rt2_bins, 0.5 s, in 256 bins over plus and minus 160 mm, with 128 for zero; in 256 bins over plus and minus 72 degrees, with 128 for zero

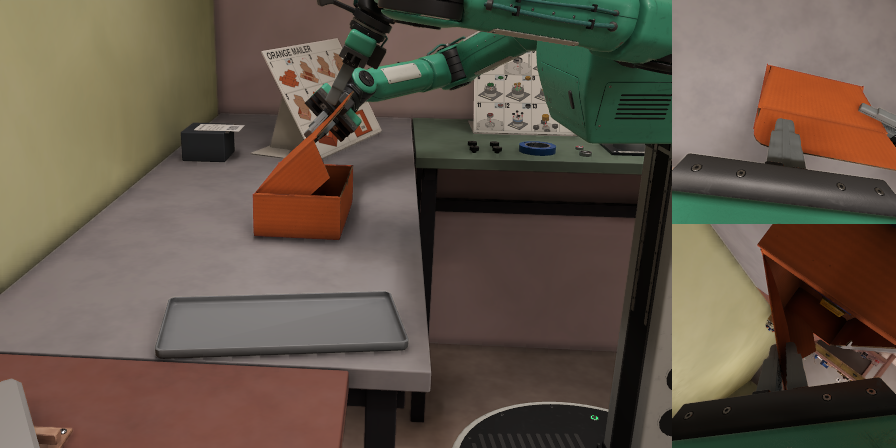R 582 -137 148, 42 85 -31, -69 8 -72, 7. L 544 22 250, 45 -3 -89, -9 -100 -1, 0. Base. Camera 556 1344 465, -1 -95 -32, -100 1 1

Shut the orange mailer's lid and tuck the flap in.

0 128 128 128 128 128 128 254 116 58 124 129 130 128 255 128 128 128
